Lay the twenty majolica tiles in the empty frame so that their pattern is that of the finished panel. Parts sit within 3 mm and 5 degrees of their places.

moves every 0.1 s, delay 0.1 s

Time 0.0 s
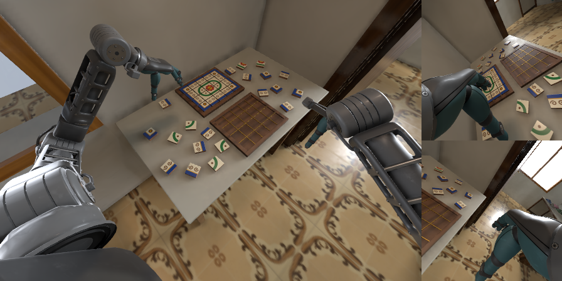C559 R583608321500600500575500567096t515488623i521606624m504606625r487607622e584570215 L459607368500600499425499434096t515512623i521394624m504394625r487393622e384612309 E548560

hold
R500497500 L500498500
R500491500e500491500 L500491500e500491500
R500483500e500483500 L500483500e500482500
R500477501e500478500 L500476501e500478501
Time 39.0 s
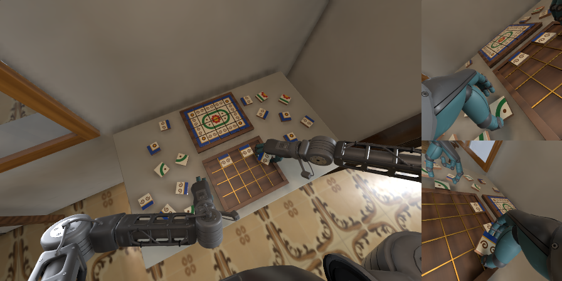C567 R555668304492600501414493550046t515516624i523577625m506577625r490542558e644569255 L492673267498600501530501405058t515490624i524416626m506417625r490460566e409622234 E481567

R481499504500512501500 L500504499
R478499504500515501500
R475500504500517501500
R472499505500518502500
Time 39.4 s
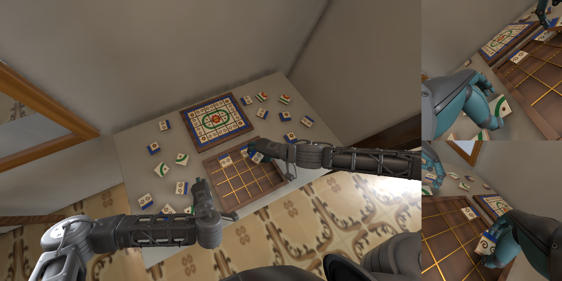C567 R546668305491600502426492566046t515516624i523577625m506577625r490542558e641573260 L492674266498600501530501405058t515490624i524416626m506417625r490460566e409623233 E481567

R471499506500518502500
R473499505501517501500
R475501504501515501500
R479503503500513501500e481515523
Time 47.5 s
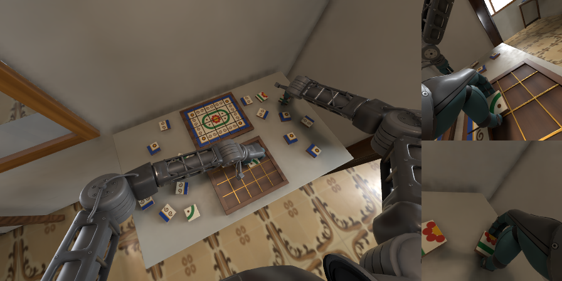C567 R598680388500600500555500584058t515510624i524583626m506584626r490540566e613588292 L544676302513599499410511459046t515484624i524423625m506423625r490458557e436608258 E481567

L499501499503500502500
L500501499506500503500
L500501499505500502500
hold
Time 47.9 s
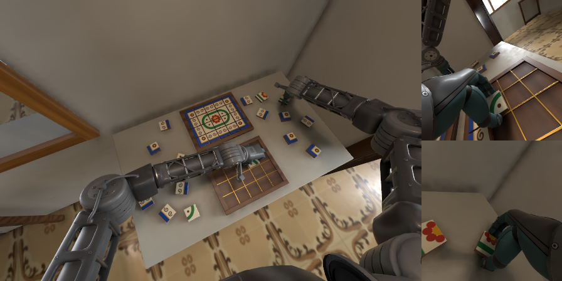C567 R598679388500600500555500584058t515510624i524583626m506584626r490540566e613588292 L544676302510599505409511460046t516484624i524423626m506423625r490458557e436609257 E481567

R500500501 L500500500
hold
Rt500505500i500495500m500495500 Lt500495500i500503500m499503500
Lt500498500i500501500m500501500
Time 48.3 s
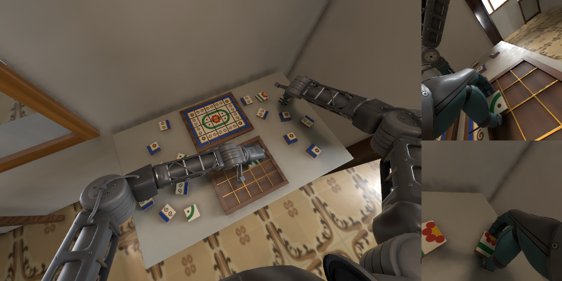C567 R598679388500600500555500584058t515511624i524583626m506584626r490540566e613588292 L544676302510599505409511460046t516484624i524423626m506423625r490458557e436609257 E481567

Rt500505500i500495500m500495500 Lt500501500i500499500m500499500
Rt500504500i500495500m500494500 Lt500503500i500497500m500497500
Rt500504500 Lt500505500i500495500m500495500
Rt501503500i500498500m500499500 Lt500505500i500495500m500495500r500501504
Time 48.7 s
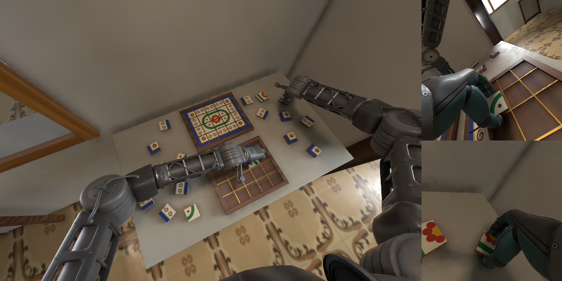C567 R598680388500600500555500584048t515515624i524577626m506577626r490540566e613588292 L544676302510599505409511460051t516486624i524420626m506421626r490458557e436609257 E481567

Rt501508499i499498499m500498499r500500497 Lt500503500i500497500r500501505
Lr500501506
Rt500509499i500496499m500496499r500500497 Lr500501505
R500497500t500507499i500495500r500500497 L500497500t499500500
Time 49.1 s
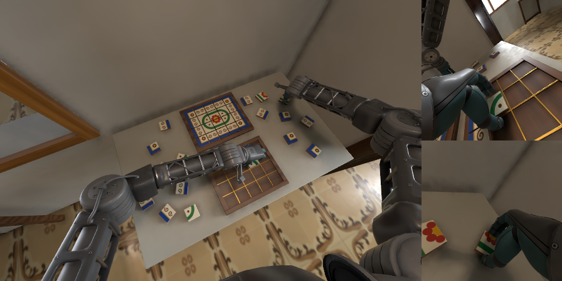C567 R598680388500600500555500584047t515516624i523578625m506577626r490540563e613588292 L544676302510599505409511460058t516490624i524417626m506416626r490459563e436609257 E481567

R500494500 L499493500
R500489499r500500497 L497489501r500500501
R499484498500498500500 L493487501500499501500
R497480496500495500500e512487494 L484488502
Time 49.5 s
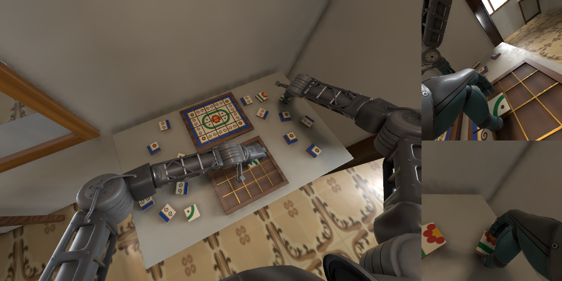C567 R598676388500600500555500584046t515515624i524577626m507577626r490540560e615587291 L543673302510599505409511460058t515490624i524417626m506416626r490460566e435608258 E481567

R495480494500491500500t501508499r500501498e514486492 L476491504
R493485491500488500500 L469494505499499501500
R492492488499486500500 L466496505
R491497487499483500500 L465499505499499501500e473491495
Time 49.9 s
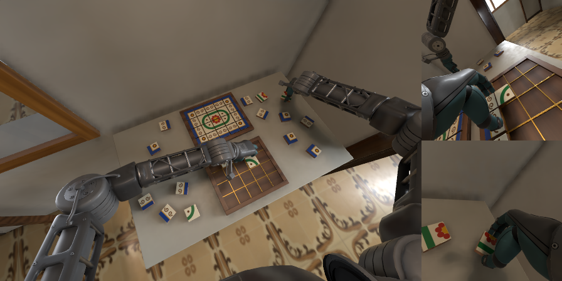C567 R596669385501600500542499591046t515516624i524577626m507577626r490541558e620583288 L532669303509600505410510458058t515490624i524417626m506416626r490460566e426605257 E481567

R490499486499482500500 L464500505499498501500e474491494
R490500486499482500500 L464500505e474491492
R490500486499481500500 L465500505500499501500
R490500485499481500500 L465500506500499501500
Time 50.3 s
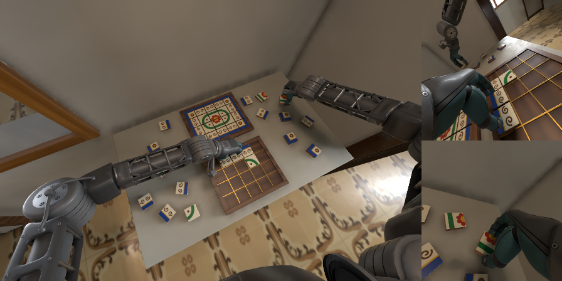C567 R592668379501600499516501599046t515516624i524577626m507577626r490541557e626580283 L516669306508600504411509456058t515490624i524417626m506416626r490460566e414601254 E481567

R490500485499481500500 L465500505499499501500
R489500486499481500500 L464500505499498501500
R489500486499482500500 L464500505
R489500485499482500500 L465500505500499501500
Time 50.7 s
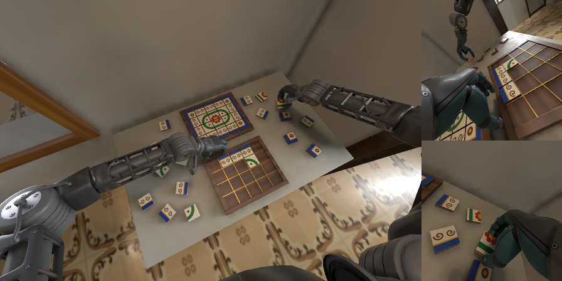C567 R587668373502600498487502599046t515516624i524577626m507577626r490541557e629578279 L501669308506600503412507454058t515490624i524417626m506416626r490460566e404598250 E481567

R491500485499481499500 L465500506499499501500
R490500486499481499500 L465500506499499501500e483491489
R489500486499481499500 L464500506500498501500
R489500486499481499500 L464500505500498501500
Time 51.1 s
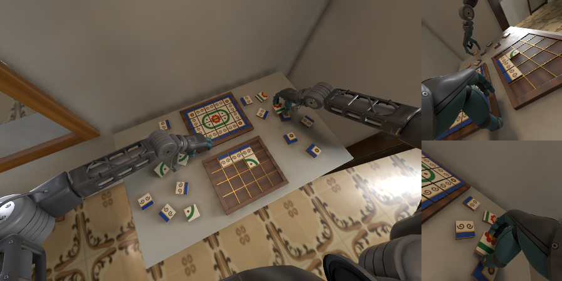C567 R582669366504600498460503591046t515516624i524577626m507577626r490541557e632577276 L485669310505600503412506453058t515490624i524417626m506416626r490460566e396595244 E481567

R490500485499481499500 L464501505499499501500
R490500485499481499500 L465500505499499501500
R490500486500481499500 L465500505499499501500
R490500485500481500500 L464501505499499501500
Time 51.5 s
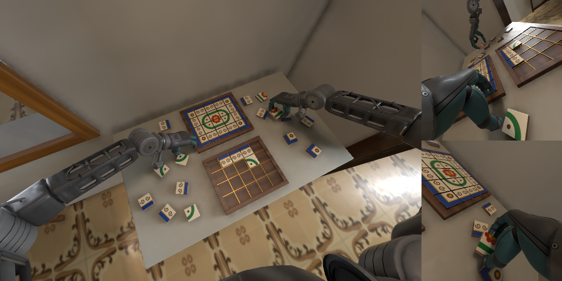C567 R578669360506600498435505576046t515516624i524577626m507577626r490541557e633577275 L470669313504600502413505451058t515490624i524417626m506416626r490460566e390594238 E481567

R490500485499481499500 L464500505499498501500e490495490
R490501485499481499500 L464500505
R489500486500481499500 L464500506500499502500
R490500486500481499500e499497502 L465501505500499502500
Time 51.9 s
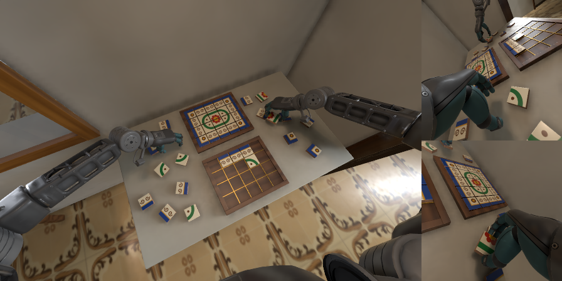C567 R573669353507600500416506555046t515516624i524577626m507577626r490541557e633577274 L454669315503600501414503449058t515490624i524417626m506416626r490460566e386592233 E481567

R490500485500481499500 L465501505499498501500
R490499486500481499500 L467502505
R489501485500481499500t499508499r500501500 L470504505500499501500
R489501485500481499500 L475507504500499501500
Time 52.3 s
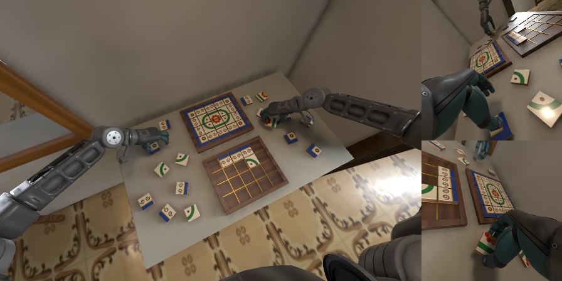C567 R569668347508600502404507529046t515516624i524577626m507577626r490541557e632577275 L439669317501600501415502447058t515490624i524417626m506416626r490460566e383592229 E481567

R490500485500482499500 L481508503
R490499486500482499500 L489508502
R490500485500481499500 L494507501
R490500485500481499500t501507499 L498505500
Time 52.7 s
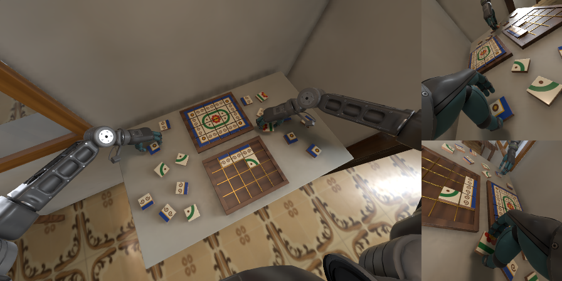C567 R564669340509599505400509501046t514516624i524577626m507577626r490542557e631578277 L432673318501600501415501447058t515490624i524417626m506416626r490460566e383594228 E481567

R490500485500481499500
R490500485500481499500
R490500485500482499500
R490500485500482499500
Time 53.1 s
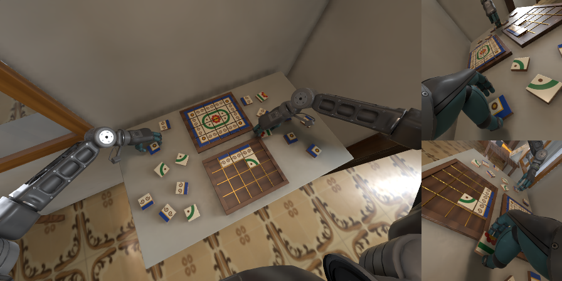C567 R559669333508599509405510469046t514516624i524577626m507577626r490542557e629579279 L431673318501600501415501447058t515490624i524417626m506416626r490460566e383595228 E481567

R490500485500481499500
R489500486500481499500
R490500486500482499500e493499508
R490500485501482500500t502508499
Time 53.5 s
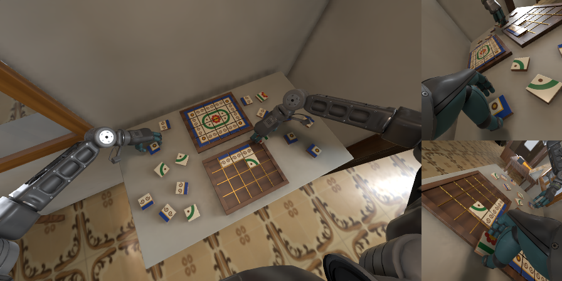C567 R555669328507599511416511447046t514516624i524577626m507577626r490542557e627580281 L431673318501600501415501447058t515490624i524417626m506416626r490460566e383595228 E481567

R490500485501481500500
R490501485500481499500
R490500486500481499500
R490500486501481500500
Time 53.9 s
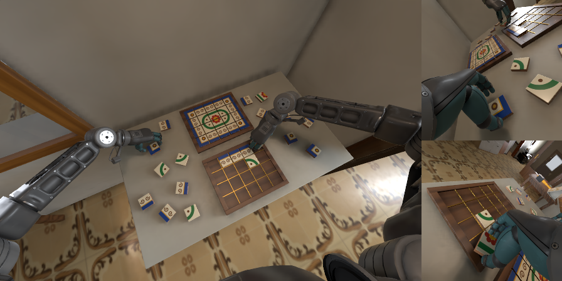C567 R551669321504599513435513425046t515516624i524577626m507577626r490542557e625580284 L432674318501600501415501447058t515490624i524417626m506416626r490460566e383595228 E481567

R490500485501482500500
R490500485500482499500
R490500485500481500500
R490500486501481500500
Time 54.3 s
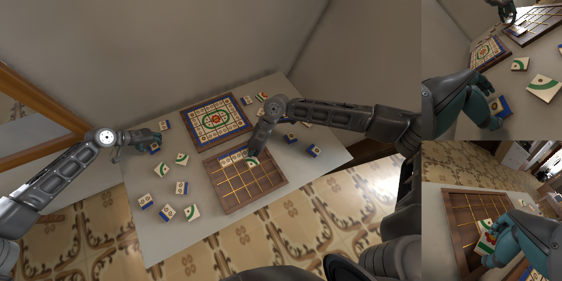C567 R546669315500599515459514410046t515516624i524577626m507577626r490542557e621582287 L432674318501600501415501447058t515490624i524417626m506416626r490460566e383595228 E481567

R490500485501481500500t500507500e491500508
R490500485500481500500e490499509
R490500486500482500500
R490500486501482500500
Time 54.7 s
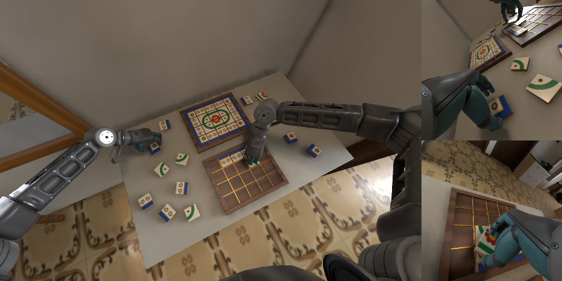C567 R542669308495599515486515402046t515515624i524577626m507577626r490542557e617582290 L432674318501600501415501447058t515490624i524417626m506416626r490460566e383595228 E481567

R491500486501483500500
R495500491500489500500
hold
hold
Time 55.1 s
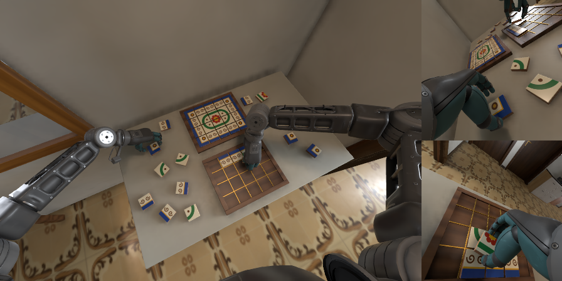C567 R538669304492599515506515401046t515515625i524577626m507577626r490542557e614583293 L431673318501600501415501447058t515490624i524417626m506416626r490460566e383595228 E481567

hold
R495500494501492500500
R491499488501484500500
R490499486500483500500
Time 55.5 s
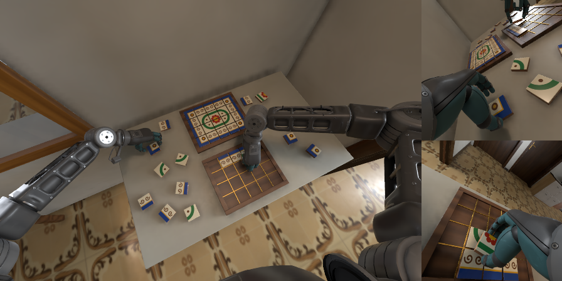C567 R537669301490598515517516403046t515515625i524577626m507577626r490542557e612584294 L432674318501600501415501447058t515490624i524417626m506416626r490460566e383595228 E481567

R492500488500484500500
R493501489500486501500
R494502491501489501500t499508499
R496502494500492500500e494499504
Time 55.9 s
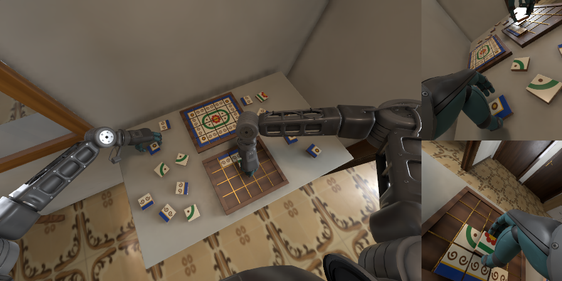C567 R534669297487598513535517408046t515515625i524577626m507577626r490542557e608585296 L431674318501600501415501447058t515490624i524417626m506416626r490460566e383595228 E481567

R497502496500495500500e494498504
R499502499500497500500 L500500501
R500501500500499500500
hold
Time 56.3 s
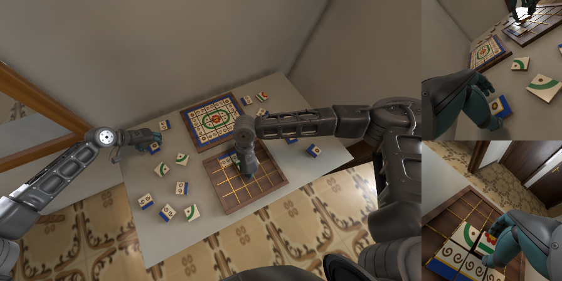C567 R533670295486598512542517411046t514516624i524577626m507577626r490542557e606585297 L431674318501600501415501447058t515490624i524417626m506416626r490460566e383595228 E481567

hold
R500506500500501499500t502508499 L500504500
R500512500 L501508500500499500500e502500503
R500511499501501499500 L501510500
R501506500 L500509500
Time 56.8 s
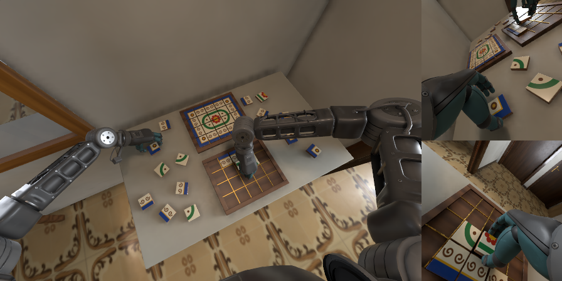C567 R533673295487598512541516410046t515516624i524577626m507577626r490542557e605586298 L432675318501600501416501446058t515490624i524417626m506416626r490460566e384595229 E481567

R502502500 L500509499
R502501499 L500507500
R500501499501500497500 L500505500
R499501499503501494500 L501503500
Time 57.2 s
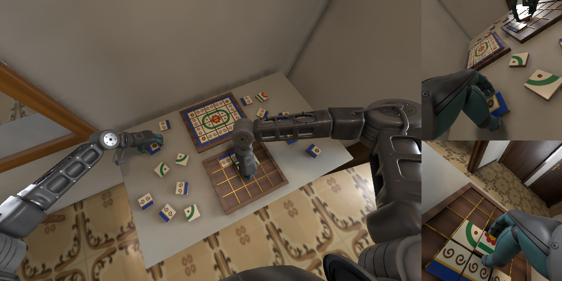C567 R533675295488598513541517410046t515515624i524577626m507577626r490542557e605587298 L432679318501600501416501446058t515490624i524417626m506416626r490460566e385597229 E481567

R499501499503501495500
R500500500501500498500
R500500500
R500500500
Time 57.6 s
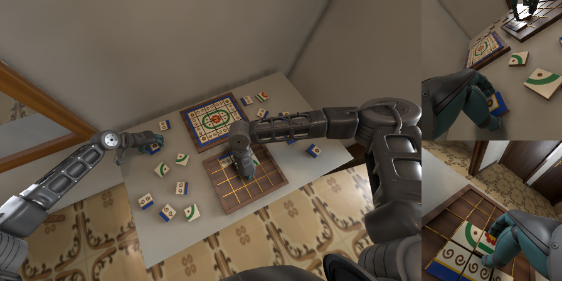C567 R533675295494598516541517410046t515515624i524576626m507576625r490542557e602587299 L432680318501600501416501446058t515490624i524417626m506416626r490460566e385597229 E481567

hold
hold
Rt500504500i500498500m500498500 Lt500494500i500505500m500505500
Rt499500500i500499500m500499500
Rt500498500i500502500m500502500 Lm500505500
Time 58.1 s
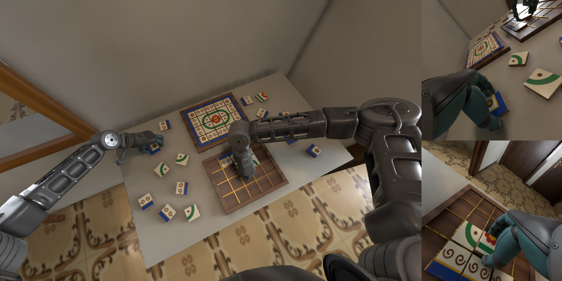C567 R533675295494599516541517410047t515515624i524577626m507577626r490542557e602587299 L432680318501600501416501446056t515489624i524418626m506417626r490460566e385597229 E481567

Rt500496500i500504500m500504500 Lt500496500i500505500m500506500
Rt501495500i500507500m500507500r500499502 Lt500496500
Rt501497500r500499505 Lt500497500i500502500m500501500
Ri500503500m500503500r500499506 Lt501492499i499502499m500502499r500500497
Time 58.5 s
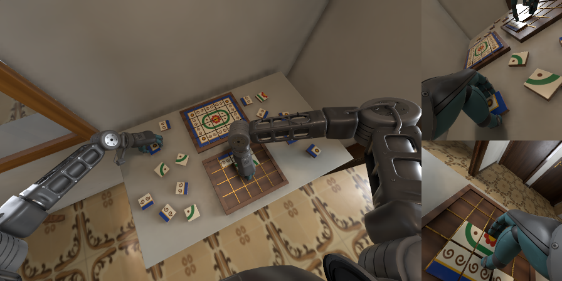C567 R533675295494599516541517410055t515511625i524581626m507581626r490542558e602587299 L432680318501600501416501446047t515485624i524423626m506423626r490460566e385597229 E481567

Rr500499505
R500498500r500499504 L500499500t501491499i499504499m500504499r500500497
R500494500 L500496500i500505500r500500497
R503489501500501500500 L500492500
